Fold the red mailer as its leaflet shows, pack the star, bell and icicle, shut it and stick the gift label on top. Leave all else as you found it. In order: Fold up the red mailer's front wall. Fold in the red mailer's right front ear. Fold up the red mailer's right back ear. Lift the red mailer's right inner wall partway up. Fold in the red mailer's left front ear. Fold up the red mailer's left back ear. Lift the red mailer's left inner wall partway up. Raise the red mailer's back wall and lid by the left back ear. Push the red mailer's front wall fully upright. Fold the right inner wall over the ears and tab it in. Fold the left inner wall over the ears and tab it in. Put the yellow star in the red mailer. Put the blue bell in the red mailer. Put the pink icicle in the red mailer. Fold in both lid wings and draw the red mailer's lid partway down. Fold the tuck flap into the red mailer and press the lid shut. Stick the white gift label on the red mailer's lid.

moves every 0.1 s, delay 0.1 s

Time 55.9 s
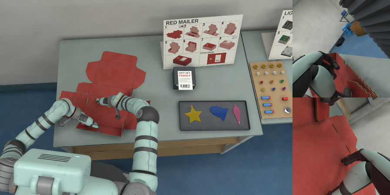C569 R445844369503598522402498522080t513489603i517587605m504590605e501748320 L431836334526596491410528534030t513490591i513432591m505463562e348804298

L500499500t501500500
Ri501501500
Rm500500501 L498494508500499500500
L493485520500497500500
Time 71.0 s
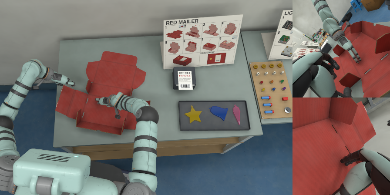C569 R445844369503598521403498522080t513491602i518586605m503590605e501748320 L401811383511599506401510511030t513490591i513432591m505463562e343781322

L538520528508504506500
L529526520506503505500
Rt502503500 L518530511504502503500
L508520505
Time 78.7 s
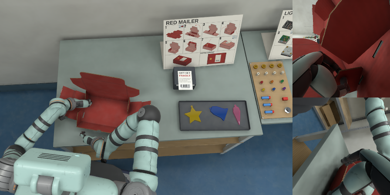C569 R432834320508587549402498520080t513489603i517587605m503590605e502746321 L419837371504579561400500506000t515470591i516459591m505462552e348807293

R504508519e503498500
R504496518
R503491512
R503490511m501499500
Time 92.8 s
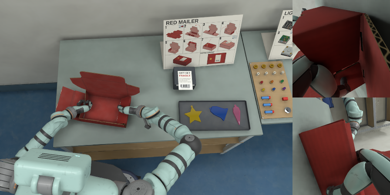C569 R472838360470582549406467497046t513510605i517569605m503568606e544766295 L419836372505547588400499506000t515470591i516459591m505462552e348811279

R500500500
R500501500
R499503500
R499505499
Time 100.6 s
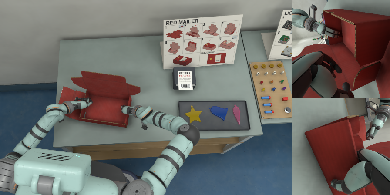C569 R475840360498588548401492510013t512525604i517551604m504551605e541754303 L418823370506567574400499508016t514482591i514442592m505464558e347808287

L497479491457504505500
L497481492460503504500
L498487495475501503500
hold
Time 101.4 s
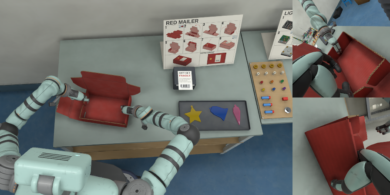C569 R475840361498588548401492510013t512525604i517551604m504551605e541754303 L417814363501599514401499514015t514480591i514441592m505464562e343789315

Lt500510511i500487512m499498518
Lt500521514i501477513m498481536
Lt500526509i503477507m498453537
R500498499 Lt499521502i504483501m499454525
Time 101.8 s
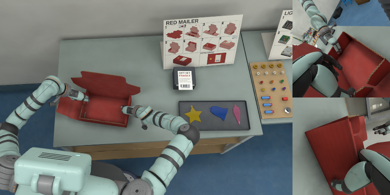C569 R475840361498588548401492510013t512525604i517551604m504551605e541754303 L417814364501599514401499514042t514494604i514423605m504456589e343789315

Lm500468509
Lm500483500
hold
hold
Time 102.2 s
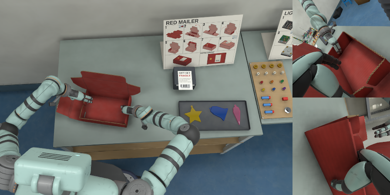C569 R475840361498588548401492510013t512525604i517551604m504551605e541754303 L417814364501599514401499514080t513510603i518411604m503412605e343789315

Lm500498500
hold
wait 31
R502499499 L477496504493501499500t500492501i500505501m500503500
R503499500 L453494509488501498500t500487501i500511501m500509500e480484500
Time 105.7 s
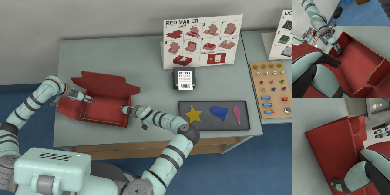C569 R475840361498588548401492510013t512525604i517551604m504551605e541754303 L416814364502599513401500515080t513510603i518411604m503410605e343789315

R502500500i500501501m500503500 L443497510489501495500t499485501i500514501m500512500e478488493
R500502499i500503501m500504500 L440501509492501491500t499493500i500511500m500512500e478493487
R500503499t501499500i500503501 L440503508496500488500t500495500i500504500m500505500e481496485
R500503499 L442507508498500486500t500498500i500503500m500505500e486498487
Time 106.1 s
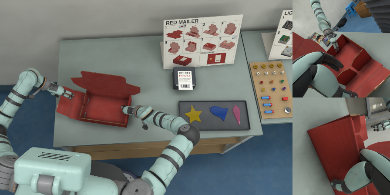C569 R476841361498588548401492510016t512525604i517553605m504553605e541755303 L391814368513599498402513515059t513496604i518426605m503423605e333784311

R501503499i500502500 L452519506498500488500t500495500m500501500e496503492
R501504499 L466530504498500492500t500491500i500505500m500502500e505509497
Ri500501500 L490532501499500496500t500499500i500500499
L512527498t500503500i500499500m500502500
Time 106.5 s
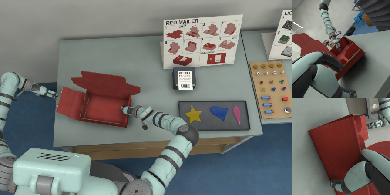C569 R476842361498588547401492510018t513524604i517555605m504554605e541756303 L373824370529595495406530514050t513490604i518429605m503425605e330785307

L527508495500500499500
L535490493500500497500t500503500
L537486493499500494500t500501500
L535490494498500493500
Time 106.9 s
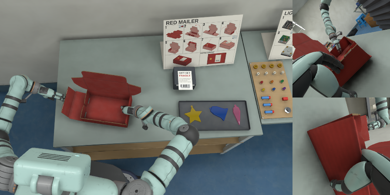C569 R476842361498588547401492510018t513524604i518555605m504554605e541756303 L384826368533594495407534514053t513494604i518427605m503429605e334790306

L534494494499500494500m501498500
L533496494500500495500
L531499494500500498500
L529501495500500501500
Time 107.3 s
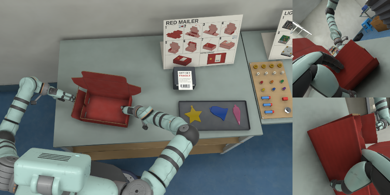C569 R476842361498588547401492510018t513524604i518555605m504554605e540756303 L398824366542591494410542513054t512494604i518427605m504427605e339794306

L525502496500500503500
L522502496501500504500
L517504497
L513505497500500501500
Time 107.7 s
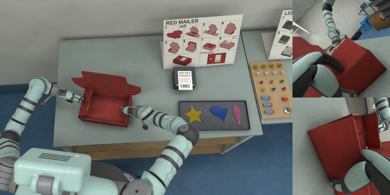C569 R476842361498588547401492510018t513524604i518555605m504554605e540755303 L409825365538592494409538514054t512494604i518427605m504427605e343796307

L513507497500500502500
L516509497501500503500
L519510496501500505500m499499501
L519511496501500507500
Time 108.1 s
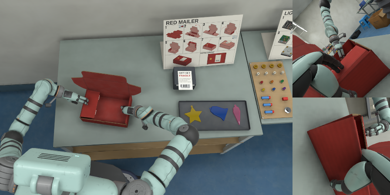C569 R476842361498588547401492510018t513524604i518555605m504554605e540756303 L416829364534594495407535514054t512494604i518427605m504427604e348798307

L515512497501500508500
L510511498501500508500
L505507499501500506500
hold
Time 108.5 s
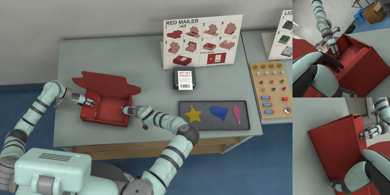C569 R476842361498588547401492510018t513524604i518555605m504554605e540755303 L420833363524597496404525514054t512494604i518427605m503427605e351799309

hold
L503501503508500500500t500497500
L505503506516500500500t500494500
L503505506518499500500e506512484
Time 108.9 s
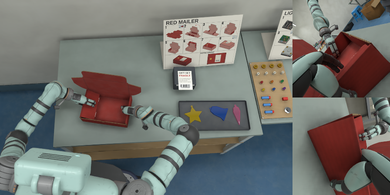C569 R476842361498588547401492510018t513524604i518555605m504554605e540756303 L421834365524597508404523517052t513492604i518426605m503427605e351801307

L501507505518499501500t500495500i500500499e506513482
L500508504518498503500t500494500i500505500m501503500
L500509504517498504500
L499508504515497505500t500494500i500507501m500503500
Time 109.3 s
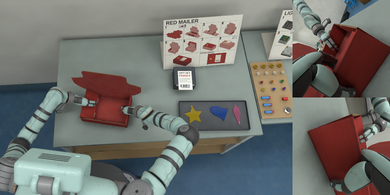C569 R476842361498588547401492510018t513524604i518555605m504554605e540756303 L421837367521593531403516520047t513488604i518427605m503428605e353805300

L499507503513496506500t500494499i500506500m500503499
L500505502508496507500t500493499i500506500m500503499
L499504500503496508500t500492499i500507500m500504500
L499503500501496507500t500492499i500507499m500504500
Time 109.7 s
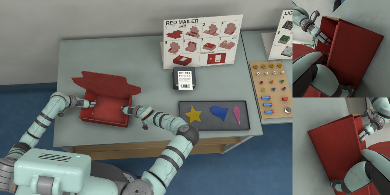C569 R476842361498588547401492510018t513524604i518555605m504554605e540756303 L420840369511588546401503516038t513483604i518432605m504432605e354808295

L499502500501497506500t501491499i500508499m500505500
L498501500501498504500t501491498i499508499m500505499
L498501500t501490498i499508499m500505499
L498501500t501490498i499509499m500505500
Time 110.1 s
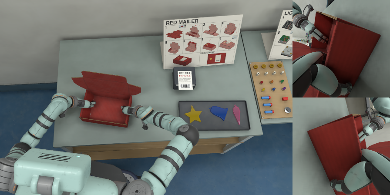C569 R476842361498588547401492510018t513524604i518555605m504554605e540756303 L419841369502588547401496513025t512476603i518438605m504439604e354808295

L498500500t502489498i500509499m500504500
L497500500t502489497i500511498m500504499
L497500500t502487496i500513497m500506498
L497500500t502487496i500514496m500507498
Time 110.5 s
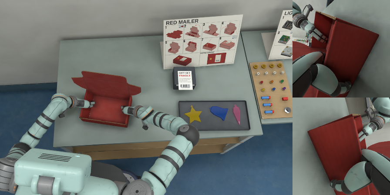C569 R476842361498588547401492510018t513524604i518555605m504554605e540755303 L419841369502588547401496513022t512474603i518438605m503440604e354808295

L496500500t502486496i499515497
L496500500500500499500t503485495i499515496
L497500501500501498500t503485495i499516496m500508498
L497499501499502498500
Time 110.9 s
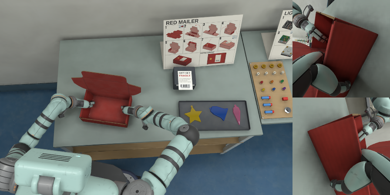C569 R476842361498588547401492511018t513524604i518555605m504554605e540755303 L418841369504588547401497513020t512472603i517439605m503440604e353808295

L497499501499502497500t503483494i500517496m500509498
Lt503483493i500517495
Lt503483493i500516495m501508497
L500498499t503482493i499515495m501508497
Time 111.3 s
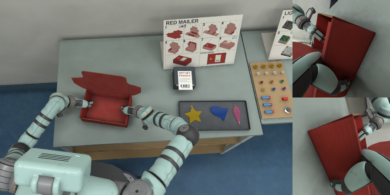C569 R476842361498588547401492510018t513524604i518555605m504554605e540755303 L417841370507588546401500515010t513468602i518445604m503445604e352807295

Lt503482493i499514495
Lt503480492i499514495m500507498
Lt503479491i500513495m500507498
L502498499t503478490i500514495
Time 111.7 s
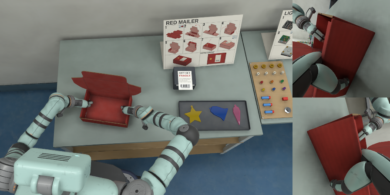C569 R476842361498588547401492510018t513524604i518555605m504554605e540756303 L417841370507588546401500515004t513466602i517450603m504450603e352807295

Lt504476488i500515494m500508497
Lt504474487i499516493m500509497
Lt504473486i499517493
Lt504472485i500517492m500509496
hold
Lt505471483i498518491m500510495
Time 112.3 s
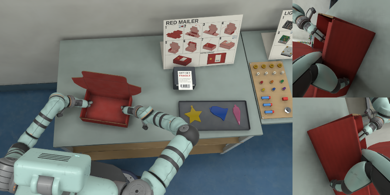C569 R476842361498588547401492510018t513524604i518555605m504554605e540756303 L417841370507588546401500515003t514467603i524452604m504451604e352807295

Lt504469481
hold
Lt504467480i494519490m501510495
Lt504469482i494518491
L501500499499501498500t503474487i496515493m500508496
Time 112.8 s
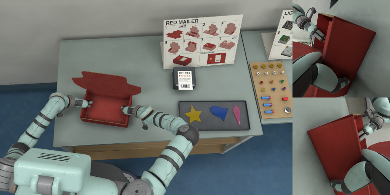C569 R476842361498588547401492510018t513524604i518555605m504554605e540756303 L417841370507588547401500515003t514467603i521451604m503451604e352807295

L501501499499502495500t503481491i498511495m500506497
L501502499499503495500t502487495i497507497m500504498
L501504499500503495500t502489496i498505498m500503498
L501505499t502491497i499503499m500502499
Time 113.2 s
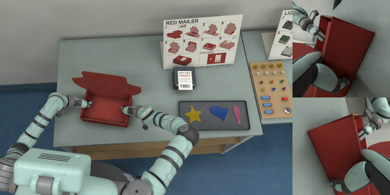C569 R476842361498588547401492510018t513524604i518555605m504554605e540756303 L417841369513588545402505517004t513467603i519451604m504451604e352807295

L501507499t502492498i499501500m500501500
L501508500t503493498i499500500
L500509500500501499500t503493498i500499500m501500500
L500510500t502492498i501500500m500499501
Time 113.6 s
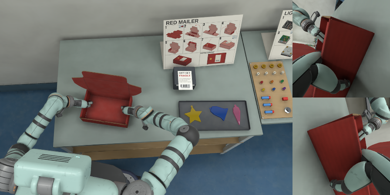C569 R476842360498588547401492510018t513524604i518555605m504554605e540756303 L418842369515588545402507518006t512470604i517451604m504451604e352807295

L500510500t502493498
L499511500
L499511500t502493498i499500500m500499500
L499511500
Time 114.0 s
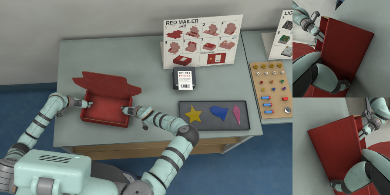C569 R476842360498588547401492510018t513524604i518555605m504554605e540756303 L418842369515589544402508518007t511471604i518451604m504450604e352807295

L499512501
hold
hold
L499507501
L499502500e503503495
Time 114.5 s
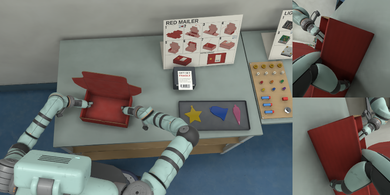C569 R476842360498588547401492510018t513524604i518555605m504554605e540756303 L418843369514589543402507518008t511471604i517451604m504449604e352807295

L499502500e503503495
L499502500e502502496
L499502500
Lt502494498
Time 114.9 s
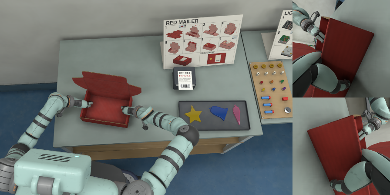C569 R476842360498588547401492510018t513524604i518555605m504554605e540756303 L418842369515589544402507518008t512471604i517450604m504449604e352808295

Rt500497500i500503500m500504500 Li500499500
R502499500t500491500i500509500m500509500 L499500500t501498499i501496500m500497500
R504497500t500490500i500510500m500511500 L499497500t501508500i501490501m500491501
R503496500 L499496500t500515500i501486501m500486501
R501496499 L499496499t500516501i500488501
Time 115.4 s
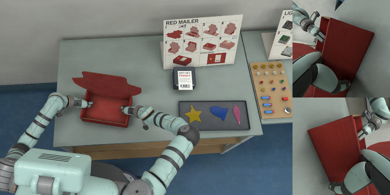C569 R477842361498588547401492510032t513517604i518562605m503562605e541755303 L418842369515588545402507518013t513472604i518446604m504446604e352808294

R500496498 L499496499t500511500
R500496499 L499496499t500505500
R500495499 L500495498
R500493499 L500493498
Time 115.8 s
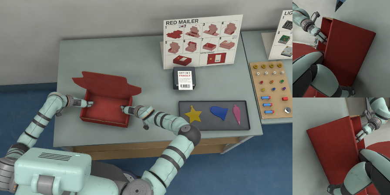C569 R477841361498588548401492510040t513513604i518565605m503566605e542754303 L418841370516588545402508519039t513487604i518435605m504435605e352807294

R500484496497500501500 L500484497497500500500
R499473494493500501500 L499473495493500500500
R499463492489500501500 L498463493489501502500
R498458491485500501500 L498458491485500504500
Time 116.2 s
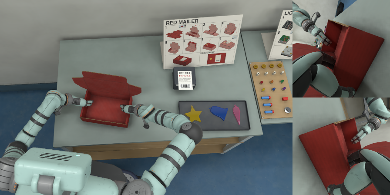C569 R477834359497590543401492511040t513513604i518565605m503566605e542746304 L418834368516590541402509518040t513487604i518435605m504435605e349805297

R497458492478500498500 L500458492480499508500
R497462494474501495500 L501462493477499511500e498464545
R499474497482502496500 L499475496484499508500
R500489499493501498500 L499490499493499503500
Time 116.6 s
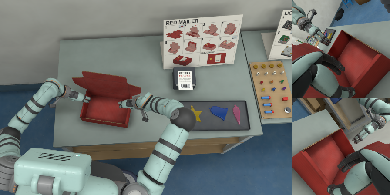C569 R476816355500599512401499514040t513513604i518565605m503566605e526716311 L417816364503599512401501515040t513487604i518435605m504435605e344790315

hold
hold
hold
hold
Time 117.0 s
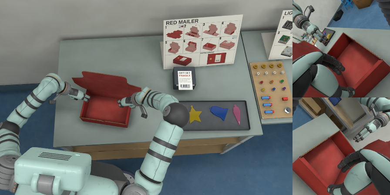C569 R476815355501600509401500514040t513513604i518565605m503566605e525715311 L417815364502600508401501515040t513487604i518435605m504435605e344789316

R500499499
L500499498
hold
hold
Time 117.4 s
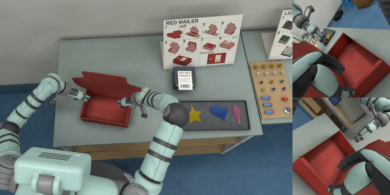C569 R476815355501600509401500514040t513513604i518565605m503566605e525715311 L417815364502600508401501515040t513487604i518435605m504435605e344789316

L500498499
hold
R510498497500503501500 L497499497500494500500t500504500i500495500m500495500
R530495492499509502500 L492502494498480500500t500510500i500490500m500490500
R546493487499514503500 L488503491497469500500t500515500i500485500m500485500e485510477
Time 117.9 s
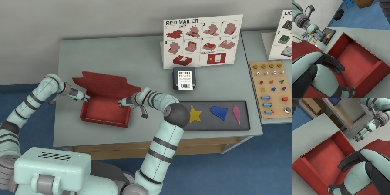C569 R480814354501600509402499518040t513513604i518565605m503566605e530714308 L416815363501600508400501507044t513489604i518432605m504432605e342790313

R554492484499516504500 L487503489497464500500e485512473
R556493484498517504500 L486503489497463499500e487511474
R556493485497517504500 L486504490497465499500e491510476
R554493486498516504500e534504462 L489503493497473499500e496508483
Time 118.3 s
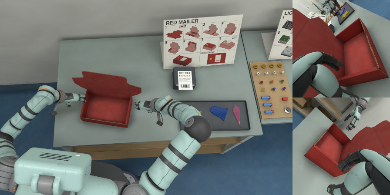C569 R500812349497600507408495539040t513513604i518565605m503566605e544713297 L410817359499600503408501460069t512502605i518419605m504420605e337794304

R551493486498515504500e533508459 L495501496498487499500
R540495489498512503500e522508470
R520497494499506501500
hold
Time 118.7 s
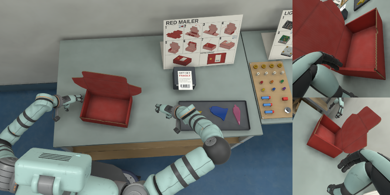C569 R523809343492600505420491559040t513513604i518565605m503566605e558715280 L408818357500600500421500439071t512503604i518419605m504419605e335796299

R498499500500500499500 L498499500
hold
hold
hold
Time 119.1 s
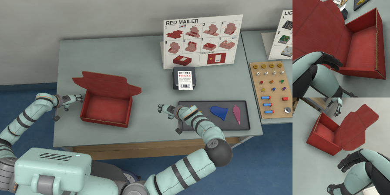C569 R523809343493600505420491559040t513513604i518565605m503566605e558715280 L407818358500600500421500439071t512503604i518419605m504419605e335796299

hold
B500497500
B501491501
B503485503
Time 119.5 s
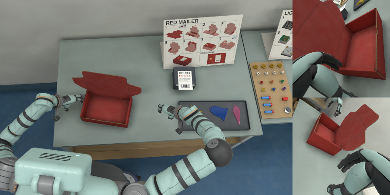C569 R523809343493600505420491559040t513513604i518565605m503566605e558715280 L408818357500600500421500439071t512503604i518419605m504419605e336796299

B504478504
B504471504
B505466505
B507460506
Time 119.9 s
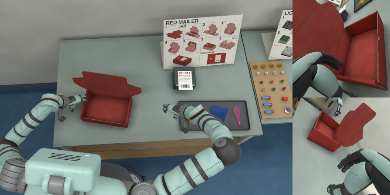C569 R533809344493600505419492558040t513513604i518565605m503566605e571715281 L417818357500600500421500438071t512503604i518419605m504419605e348796297

B507454506
B508450507
B509446508
B509441508
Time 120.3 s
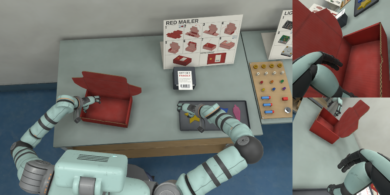C569 R549809345493600505418491557040t513513604i518565605m503566605e586715283 L433818356500600500423500437071t512503604i518419605m504419605e363796295

B510437509
B511435510
B511433510
B511431510
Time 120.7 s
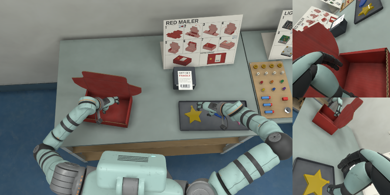C569 R574809347493600505417491555040t513513604i518565605m503566605e613715286 L458818355500600500424500435071t512503604i518419605m504419605e389796292

B511430510
B511430510
B511430510
B511431510
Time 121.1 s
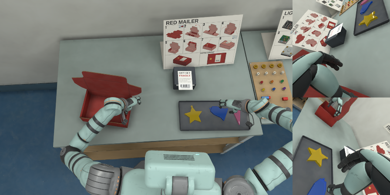C569 R606809351493600504415491552040t513513604i518565605m503566605e650715292 L490818354500600500427500432071t512503604i518419605m504419605e427796289

B511432510
B511435509
B510438509
B509441508
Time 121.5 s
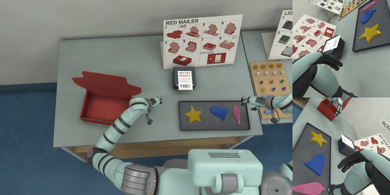C569 R633810355492600504413491549040t513513604i518565605m503566605e678715297 L517818355500600500429500430071t512503604i518419605m504419605e455796288

B509445508
B508449507
B507454507
B507459506
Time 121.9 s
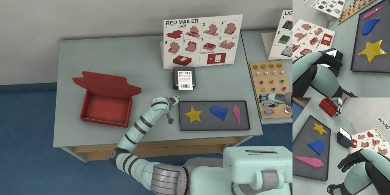C569 R652809358492600504412491547040t513513604i518565605m503566605e695715301 L536818356500600500430500428071t512503604i518419605m504419605e472796288

B506465505
B504471504
B503477503
B503483503
